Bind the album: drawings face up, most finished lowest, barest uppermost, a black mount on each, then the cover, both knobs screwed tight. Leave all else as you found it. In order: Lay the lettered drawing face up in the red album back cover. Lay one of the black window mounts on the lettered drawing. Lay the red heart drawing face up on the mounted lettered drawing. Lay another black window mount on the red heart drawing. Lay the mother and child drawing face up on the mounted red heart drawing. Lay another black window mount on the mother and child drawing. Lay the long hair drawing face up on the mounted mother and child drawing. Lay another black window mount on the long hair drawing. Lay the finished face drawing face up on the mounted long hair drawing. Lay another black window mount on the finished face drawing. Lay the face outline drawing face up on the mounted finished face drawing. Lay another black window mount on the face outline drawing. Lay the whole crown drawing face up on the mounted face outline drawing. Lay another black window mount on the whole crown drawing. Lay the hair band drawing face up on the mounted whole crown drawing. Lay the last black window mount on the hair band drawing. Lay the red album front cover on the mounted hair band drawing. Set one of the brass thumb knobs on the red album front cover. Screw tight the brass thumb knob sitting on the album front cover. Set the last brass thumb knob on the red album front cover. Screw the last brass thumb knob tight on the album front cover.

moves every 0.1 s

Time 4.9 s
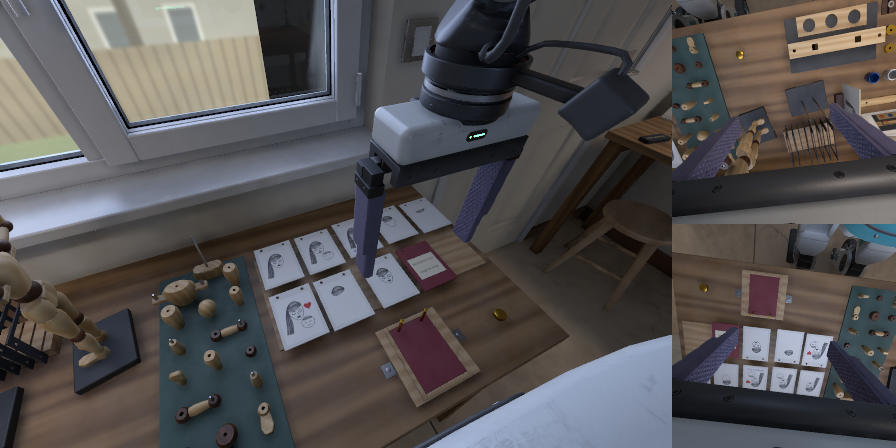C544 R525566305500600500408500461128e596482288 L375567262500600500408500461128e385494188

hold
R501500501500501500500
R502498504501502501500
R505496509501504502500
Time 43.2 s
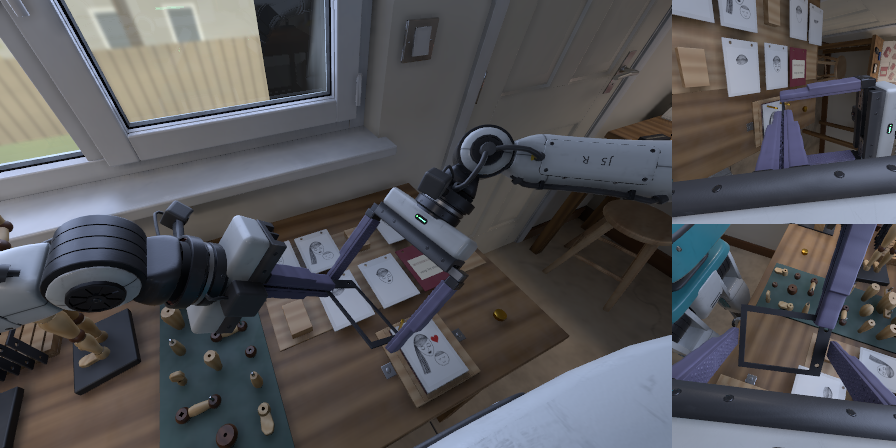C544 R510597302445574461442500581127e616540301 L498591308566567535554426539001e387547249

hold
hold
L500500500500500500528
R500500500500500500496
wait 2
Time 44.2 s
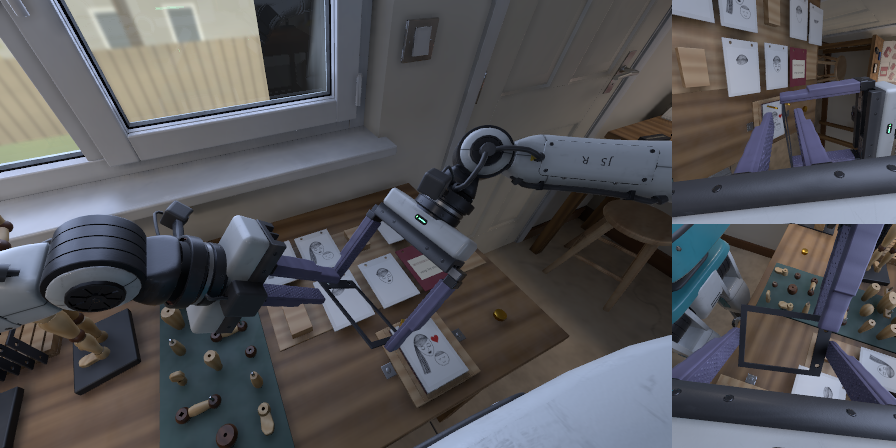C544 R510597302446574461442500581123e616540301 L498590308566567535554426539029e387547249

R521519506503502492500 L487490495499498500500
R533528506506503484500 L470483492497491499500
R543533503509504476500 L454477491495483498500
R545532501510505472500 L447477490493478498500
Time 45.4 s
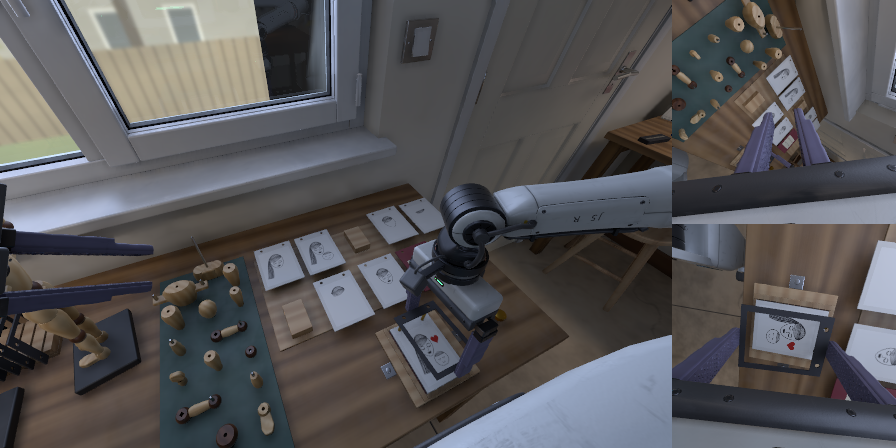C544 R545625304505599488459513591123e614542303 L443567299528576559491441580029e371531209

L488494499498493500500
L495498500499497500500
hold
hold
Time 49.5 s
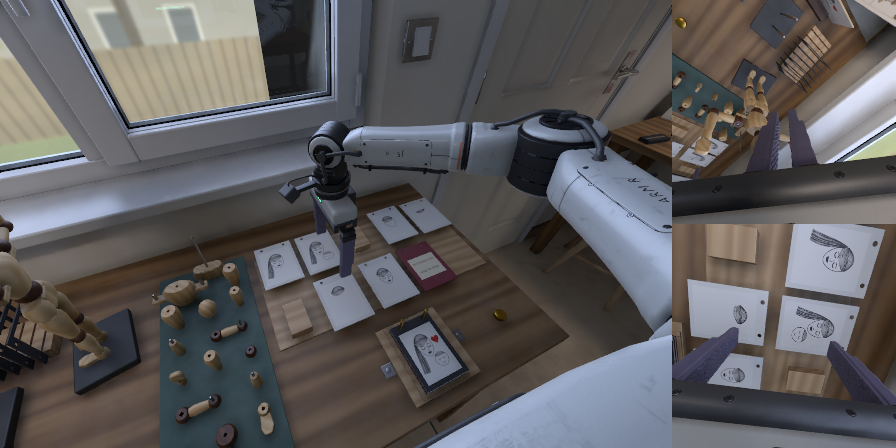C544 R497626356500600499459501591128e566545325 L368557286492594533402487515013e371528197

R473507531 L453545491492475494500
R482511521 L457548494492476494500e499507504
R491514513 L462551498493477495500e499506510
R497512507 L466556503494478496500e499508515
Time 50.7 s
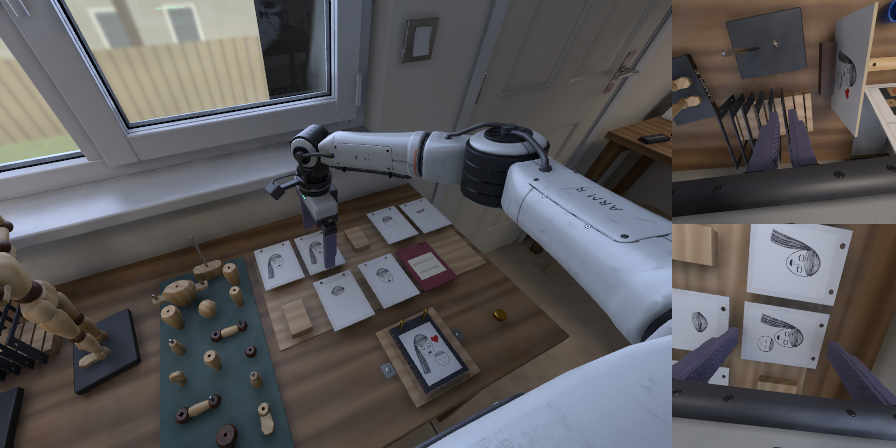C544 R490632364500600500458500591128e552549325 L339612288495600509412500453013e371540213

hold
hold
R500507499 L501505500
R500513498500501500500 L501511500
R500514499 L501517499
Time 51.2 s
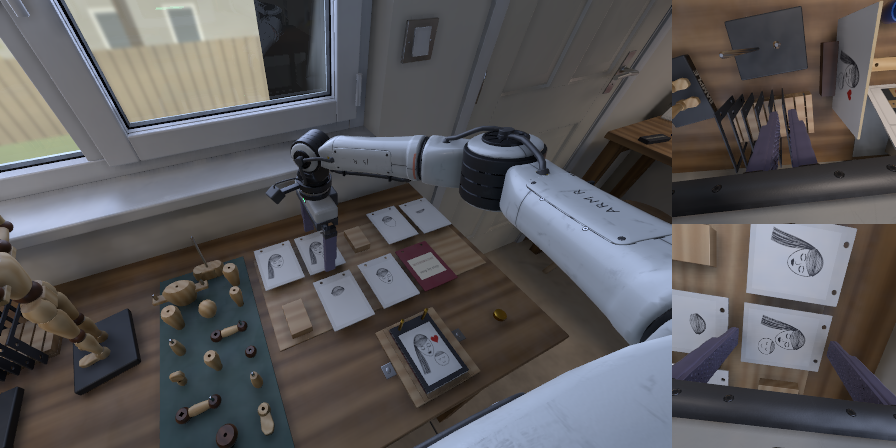C544 R490635364500600500459500591128e552551324 L339615288495599509412500453013e371541213

R500509500 L500519500
R500505500 L500515500
R500502500500500500492 L500508500500500500486
L501503500
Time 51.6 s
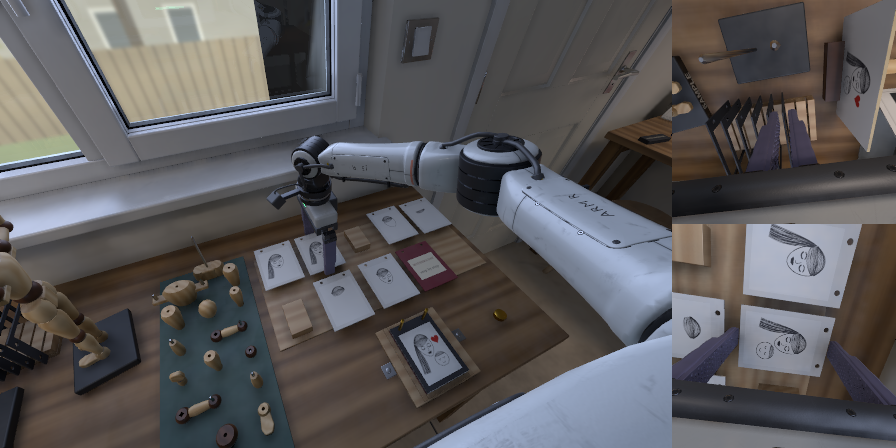C544 R490637364500600500459500591128e551552324 L339621288495600509412500453013e371543213

hold
hold
hold
hold
R500498500500500500496 L500499500
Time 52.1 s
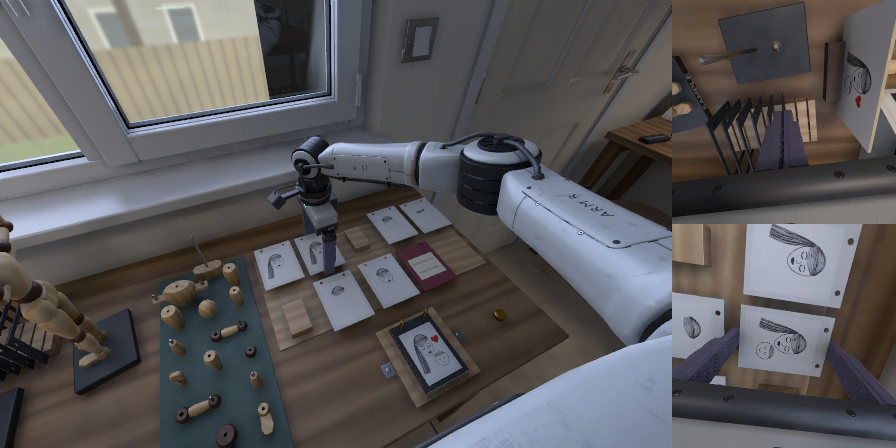C544 R490637364500600500459500591123e551552324 L340621288495600509412500453001e371543213

R500492500 L500495500
R502484499 L500487500
R508474491499500500500 L500471500
R516469482 L500456500
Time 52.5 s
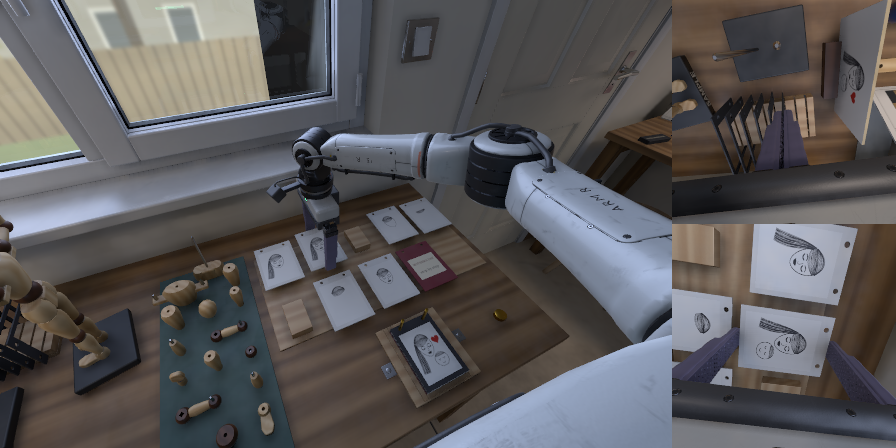C544 R492631362500600500459500591123e555548325 L340615288495599509412500453001e371541212

R527477471498500499500e539483501 L500446500e501480499
R535489461497500499500 L501443500
R540497457496500498500 L503442499501502501500
R541499456496500498500 L507441498502505502500
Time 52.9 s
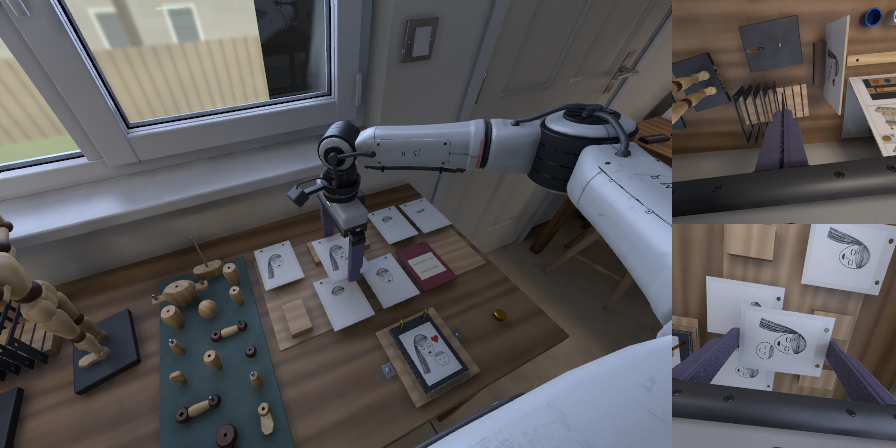C544 R505624347501600498459503591123e574543324 L340590288495599510411500454001e371533212

R540499456496500498500 L511438497503508503500
R540499455 L515436497503510503500
R540499455496500499500 L519438496504511504500e502479492
R540499456496500498500 L523441497504513505500e503481492
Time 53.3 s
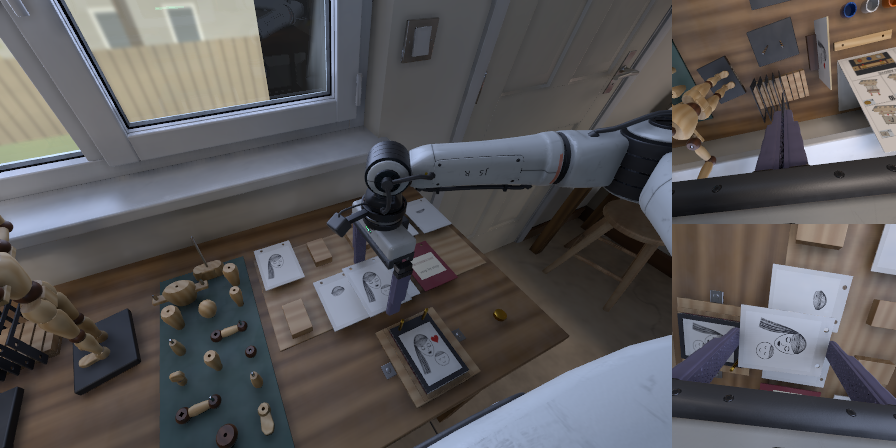C544 R523623328502600494459506591123e594542317 L346563287491598516406497467001e372525209

R540499457496500498500 L527443497505517505500
R539499458497500498500e535496476 L532446499506520505500
R534500463497500498500e531495477 L537450500506523506500
R528501469497500499500 L542456500506525507500
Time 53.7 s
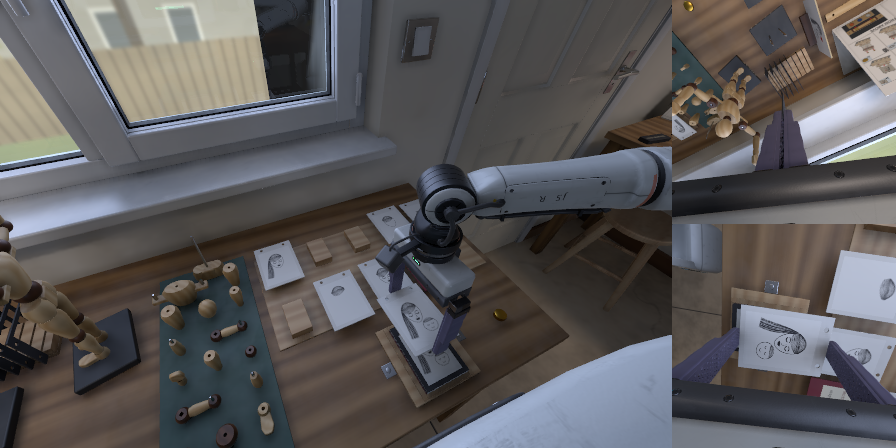C544 R539622311504599490459511591123e609541307 L360539286488595528401489495001e373519206

R519503479 L545465502507526507500
R511505488 L547472503507527507500
R504505495499500499500 L549479504507528506500
R501504499 L552485505507529506500
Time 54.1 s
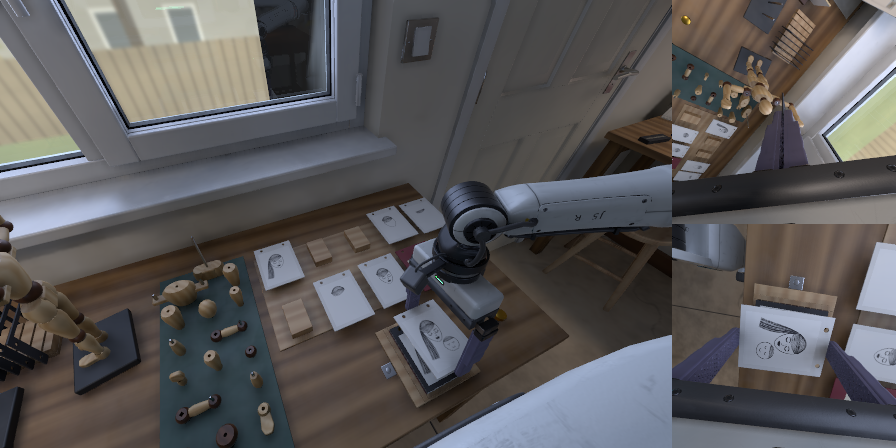C544 R545624304505599488459513590123e614541303 L381525287492590542409477533001e373516206

L553493506508528506500
R500501500 L554501507508528506500e499503497
L555510508508528506500e499504497
L555518509507527506500e498507499
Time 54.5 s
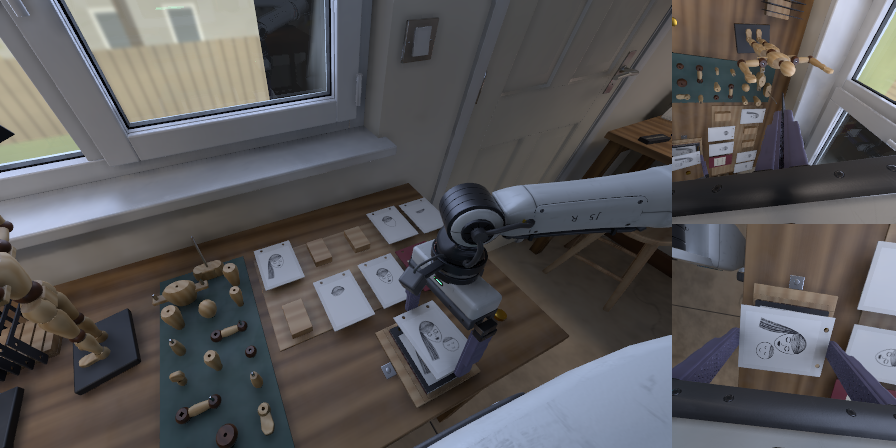C544 R545625304505599488459513590123e614542303 L405525290503585553433462564001e373517205

L553528510507525506500e497511500
L550536510507524505500e497514501
L546545510506521504500e496517500
L541553511506519504500e497519502
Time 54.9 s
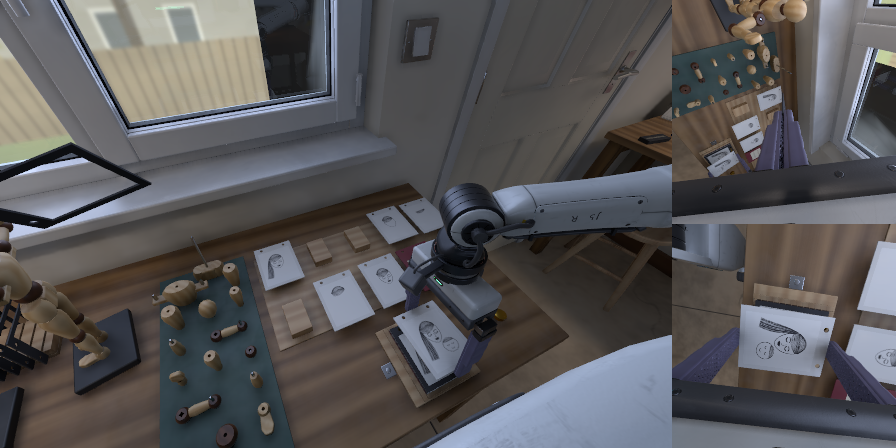C544 R545625304505599488459513590123e614542303 L424537293514580558460451577001e372522206

L535556511505517504500e497519503
L529553509504515503500e498519505
L520541506503510502500e498513502
L511527504502506501500e499509501
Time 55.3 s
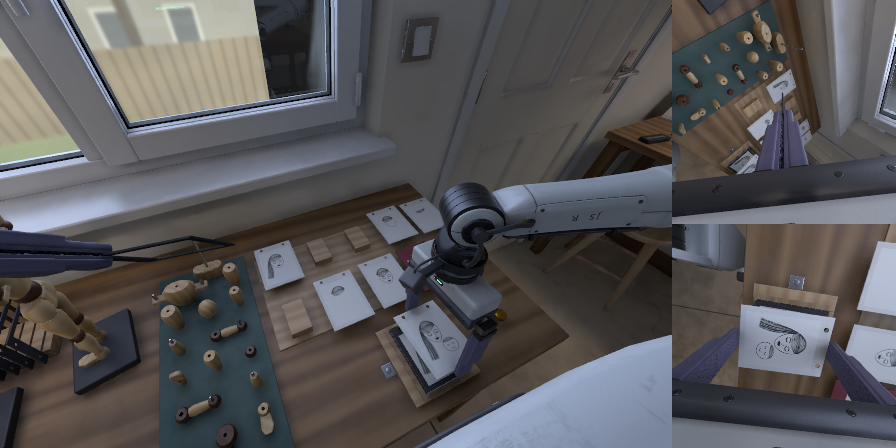C544 R545625304505599488459513590123e614542303 L439562297523577559483443581001e371529207

L504513502
hold
hold
hold
R500501500
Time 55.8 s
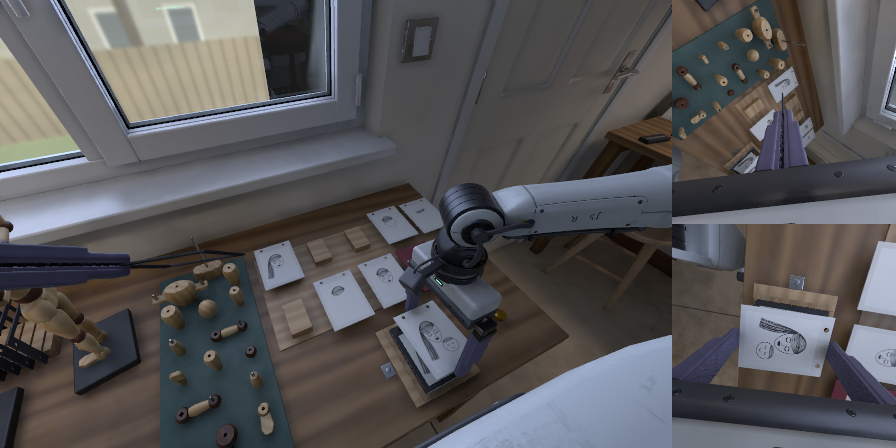C544 R545625304505599488459513590123e614542303 L440565298525577559485443581001e371531208

R500503500
R500507500
R500509500
R500507500
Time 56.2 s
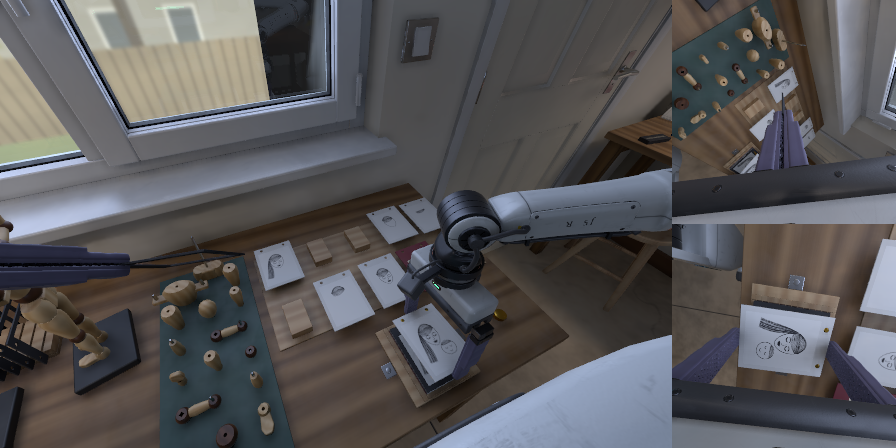C544 R545628304505599488459513590123e614543303 L440565298524577559485443581001e371531208

R500504500
R500502500
R501502499
R501502499
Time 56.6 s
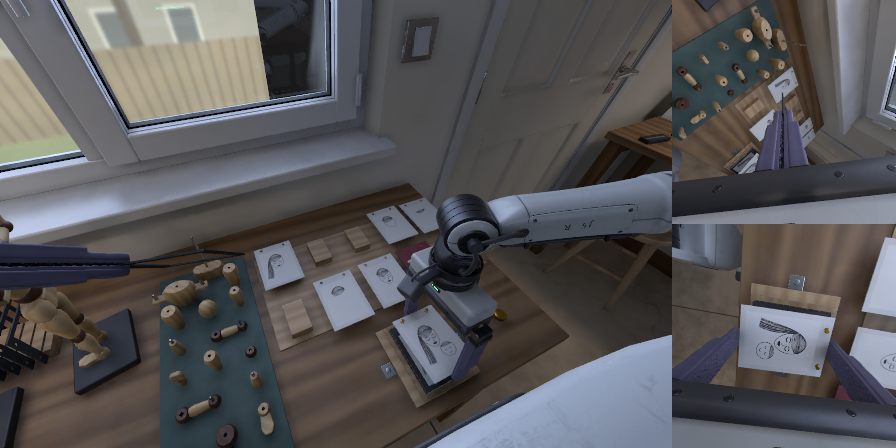C544 R545629304505599488459513590123e614543303 L440565298524577559485443581001e371531208

L501500500
hold
L500500500
R500502500501500500500
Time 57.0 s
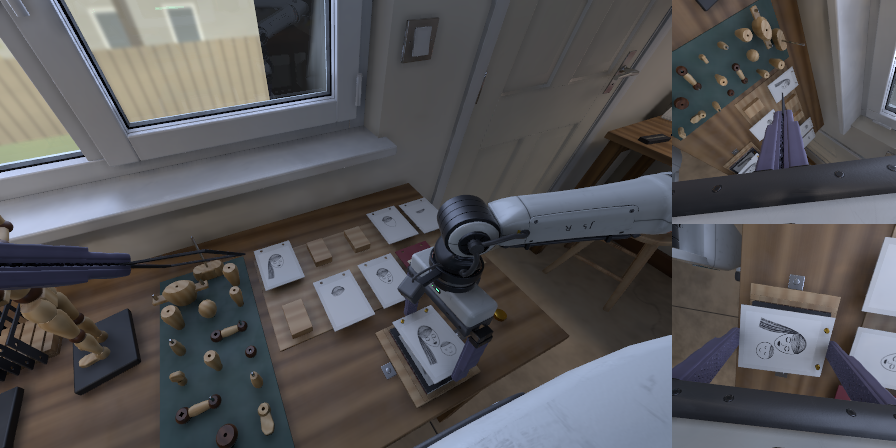C544 R545629304505599488459513590123e614543303 L440565298524577559485443581001e371531208

R500510500504500501500
R500517500507500503500
R500518500508500504500
R500515500506500503510
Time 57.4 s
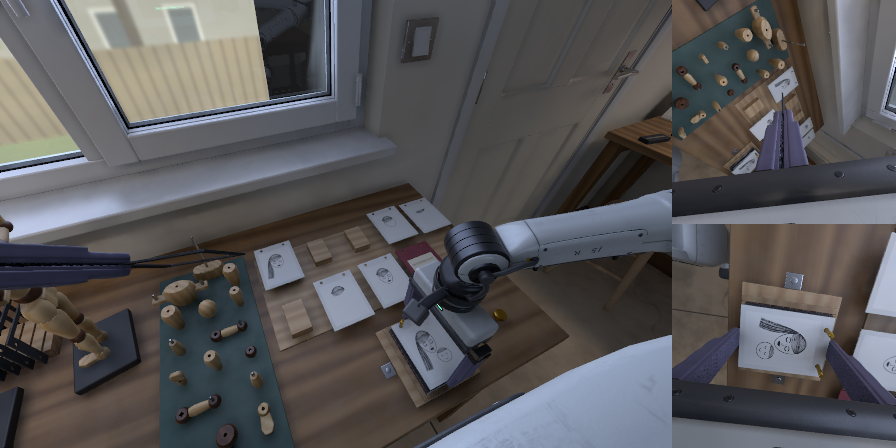C544 R545635304502600497459503591123e615545301 L440565298525577559485443581001e371531208

R499508500503500502500
hold
R500500500
hold
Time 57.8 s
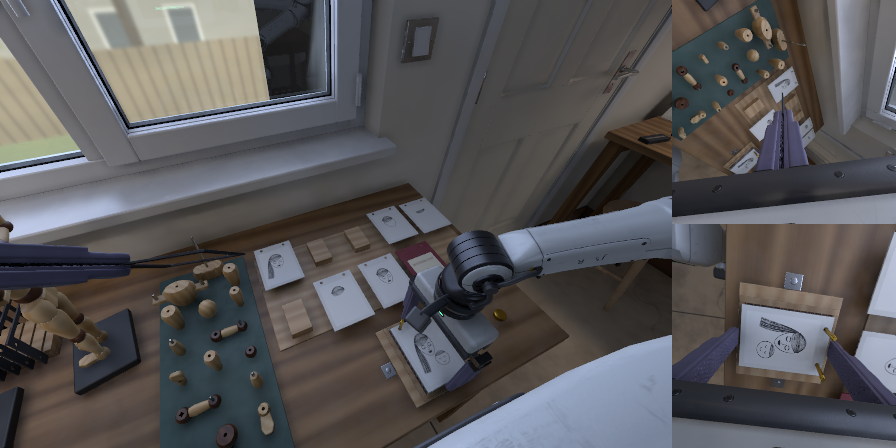C544 R545637304500600500459500591128e616545300 L440565298524577559485443581001e371531208

hold
R500499501 L501500500
R500493501 L506503501501503500500
R499483500500500501500 L513507503502507501500
R492463501497498505500 L527514506504514501500
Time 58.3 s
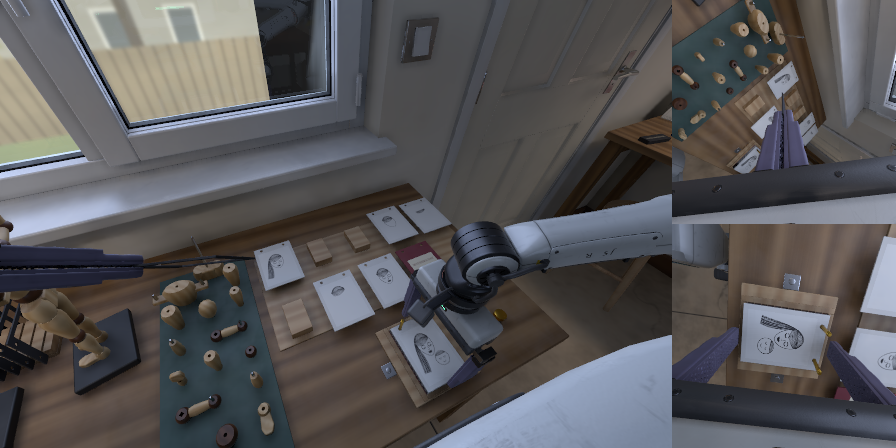C544 R544632304498600499459500591128e617544299 L445567299528576559492441580001e371531209

R484446502494497510500 L541520508507521502500
R475443503490495516500 L549523509508524502500
R467448503487493521500 L552524509508525502500
R464453505486493524500 L553524510508526502500e511513538
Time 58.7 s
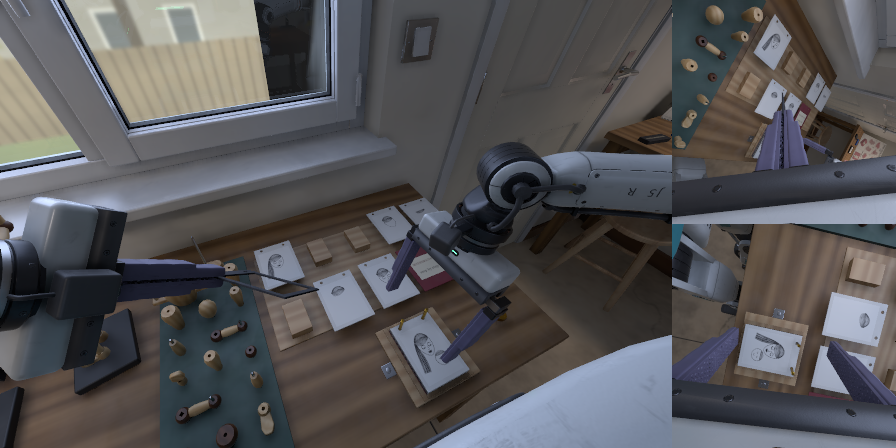C544 R533608305474595483451502587128e621539294 L466577303546571553522433570001e373537222

R464457505486493524500e500496502 L554524510508526503500
R463462503488493523500e495495507 L555522509508525503500
R464469500489494520500e492498511 L554521508508524502500
R471482496492496514500e492502510 L546519507507521501500
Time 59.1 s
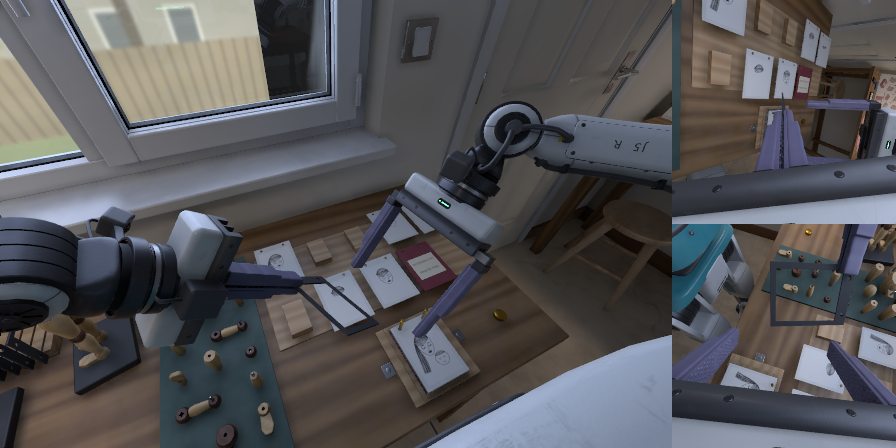C544 R518593306450578463442501582128e619538297 L489587307561568541548427549001e381542241

R478493494495498509500e494502508 L536515506505516501500
R486499494 L523509503503510501500
R494501497 L512504501502505501500
L504501501501502500500
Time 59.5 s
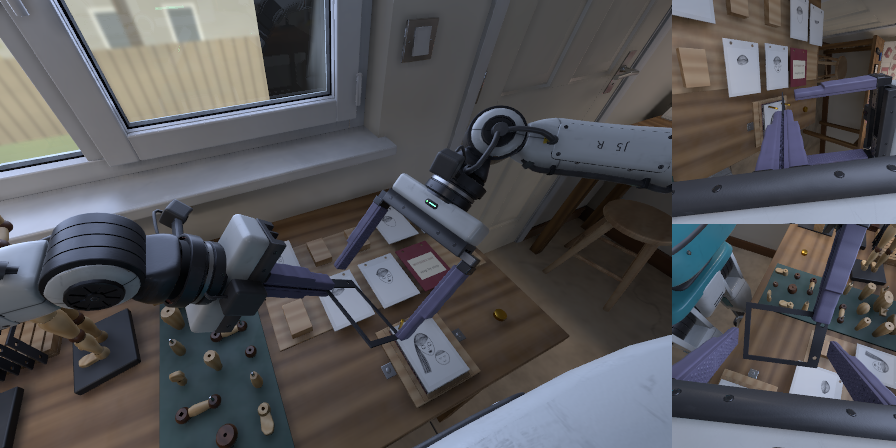C544 R513592304446574461441500581128e617538299 L498590308566567535555426539001e387545249

hold
R500500500
hold
R499501500
R496505498
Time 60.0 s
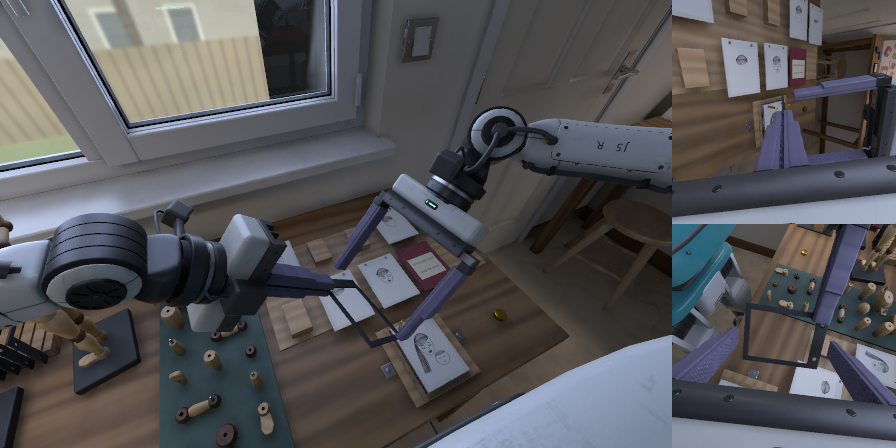C544 R512592304446574461441500581128e617538299 L498590308566567535554426539001e387546249

R493510496
R493510495
R495507496500501500492
R498504498
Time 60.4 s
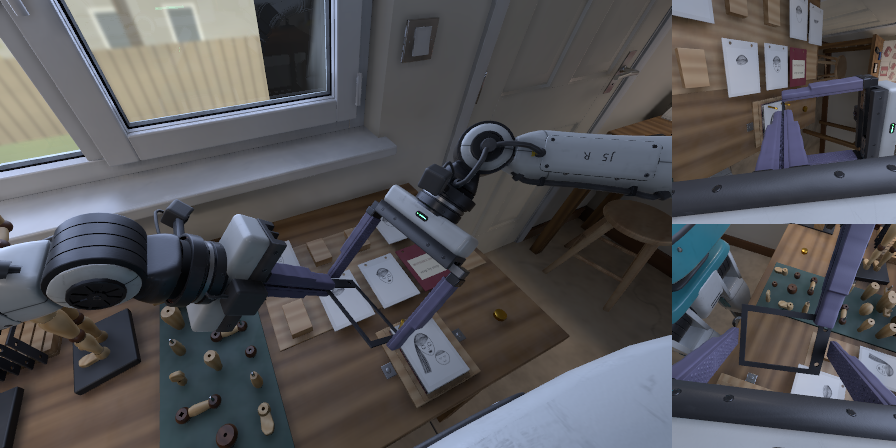C544 R510596302446574461442500581128e616539301 L498590308566567535554426539001e387546249

hold
R500500500
hold
hold
R500500500500499500496 L500500500500500500528
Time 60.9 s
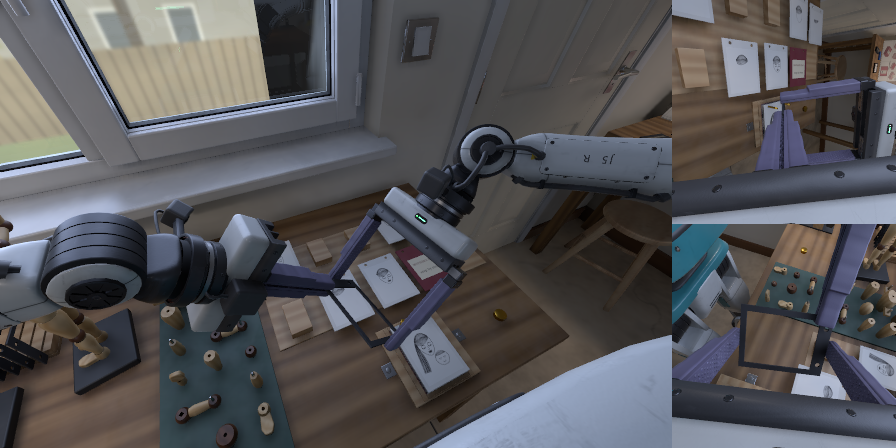C544 R510597302446574461442500582123e616539301 L498590308566567535554426539001e387546249

hold
hold
hold
hold
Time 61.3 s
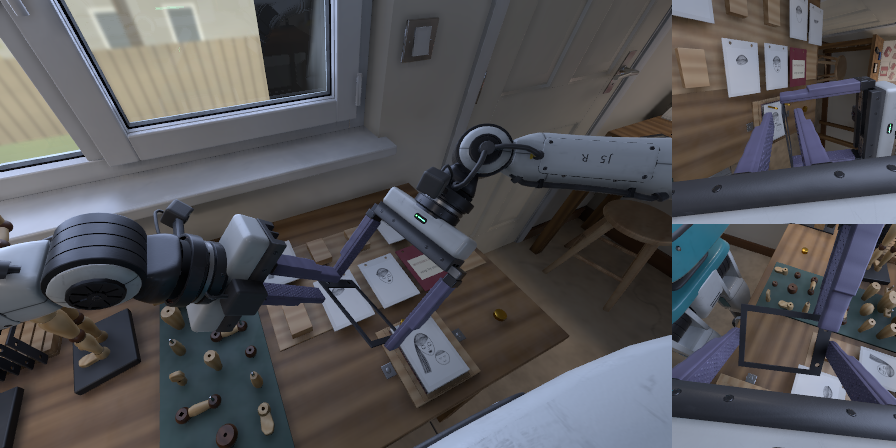C544 R510597302446574461441500581123e616539301 L498590308566567535554426539029e387546249

hold
R502501500 L499499500
R510509503501501497500 L494495497500499500500
R521519506503502492500 L486490495499497500500
R533528505506504484500 L470482492497491499500
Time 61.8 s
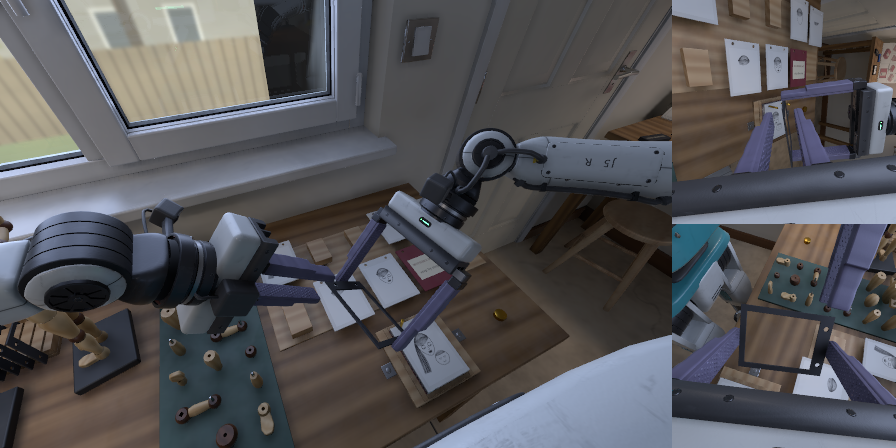C544 R514601303449578463443502582123e617540299 L495588307565567536554426541029e385544247

R542533503509505476500 L455477491495484498500
R546533501510505472500 L448477490494478498500
R545530501510505472500 L446480492492475498500
R541527500509505474500 L447480494491474497500
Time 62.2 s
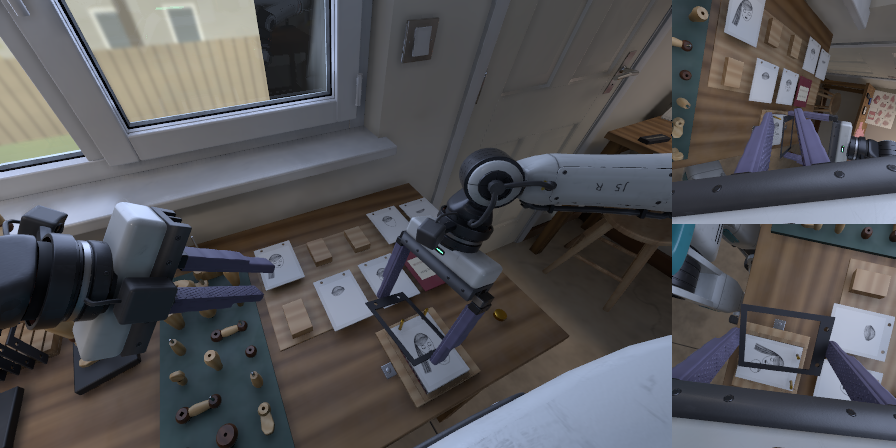C544 R531613304476594476450509586123e618540299 L477580304556568547539428558029e375539229

R535523500508504477500 L448480493491474497500
R524518500506503484500e490500511 L449480492492473497500
R515514500504502490500 L451480493492473498500
R507509500 L456482494492476498500
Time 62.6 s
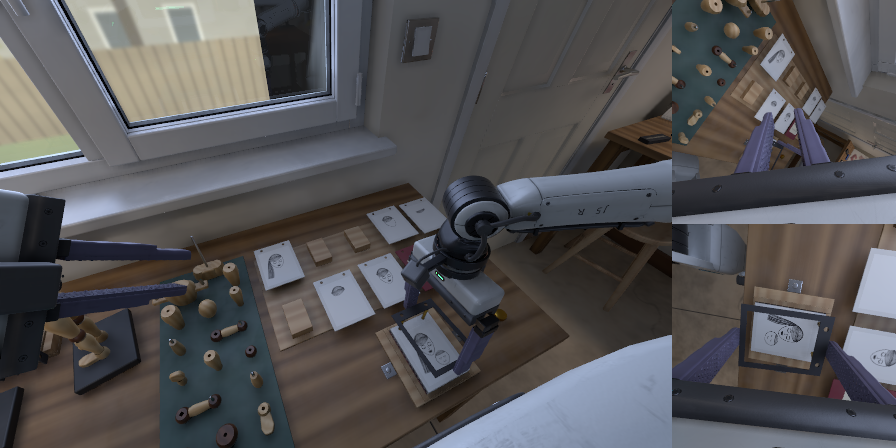C544 R545623304504599488459513590123e614540303 L452570300536573558504437577029e371533213

R502506500 L463484495493480498500
R500503500500500500500 L476489497496486499500
L488494499498493500500
L495498500499497500500
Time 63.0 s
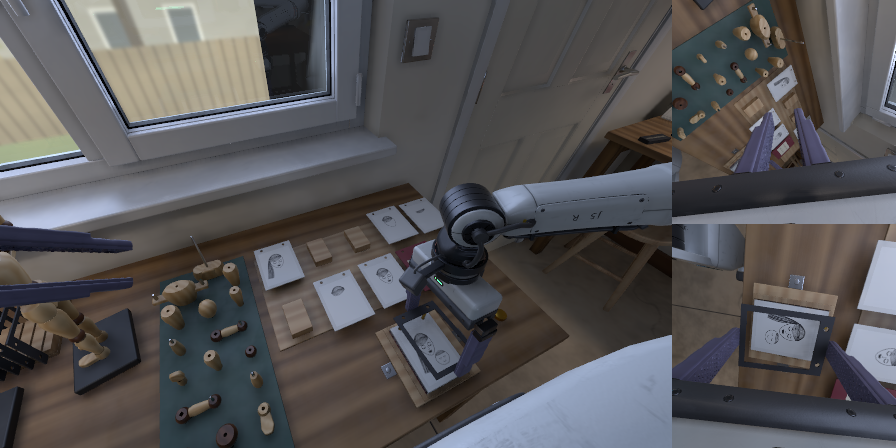C544 R545625304506599488459513590123e614541303 L441565298525576560486442580029e371531208

hold
hold
hold
R500501500
R500503500
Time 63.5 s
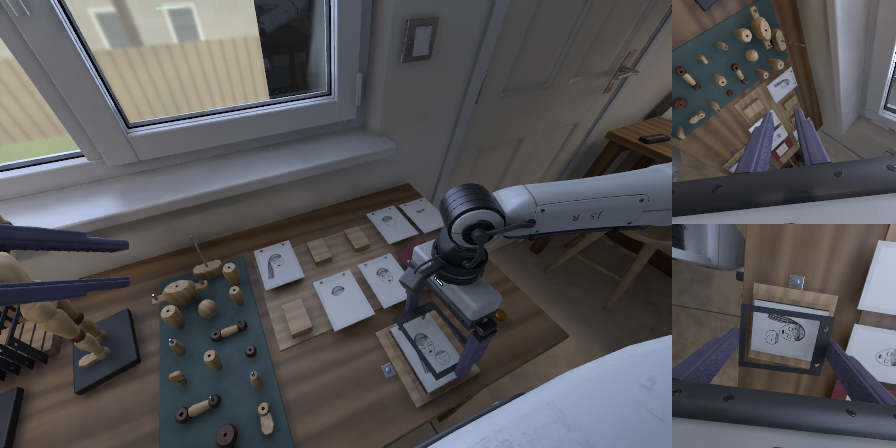C544 R545625304505599488459513590123e614541303 L440565298525576560485442580029e371531208

R500506500
R500508501
R500507501
R500504500
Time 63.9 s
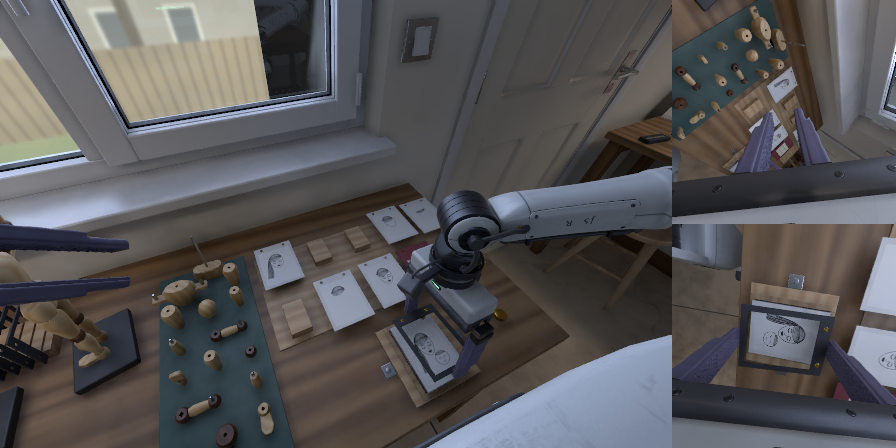C544 R545628304506599488459513590123e613542303 L440565298525576560485442580029e371531208

R500503499
R501502499
hold
R500501500
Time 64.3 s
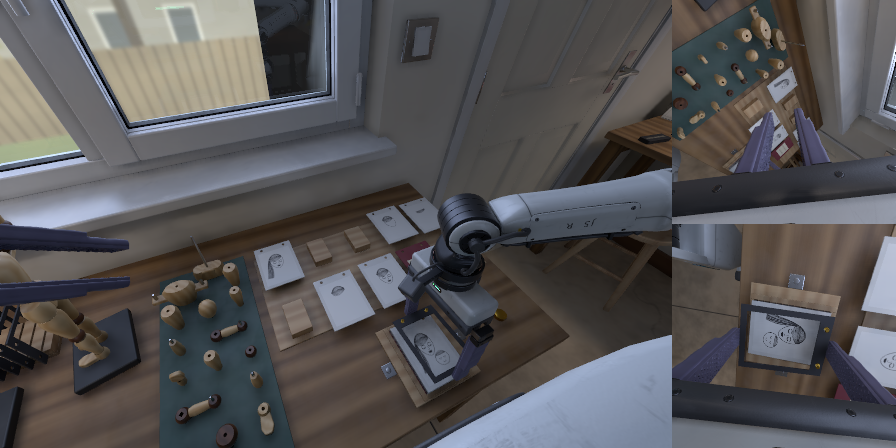C544 R545629304505599488459513590123e614542303 L440565298525576560485442580029e371531208

hold
R500500500
R500501500501500500500
R500509500504500502500
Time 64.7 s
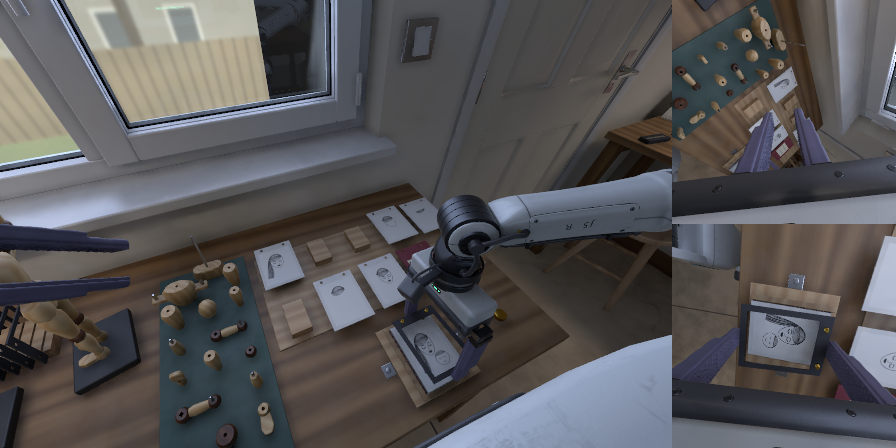C544 R545629304505599490459512591123e613542303 L440565298525576560485442580029e371531208

R500517500507500503500
R500517500508500504500
R500514500506500503510
R500508500503500502500
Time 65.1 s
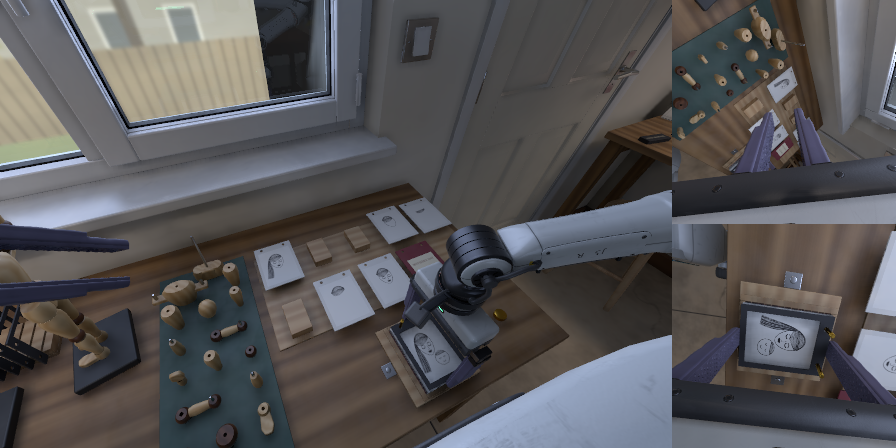C544 R545636304501600499459501591123e616544301 L440565298525576560485442580029e371531208

hold
hold
hold
hold
R499498500 L499500500499500500484
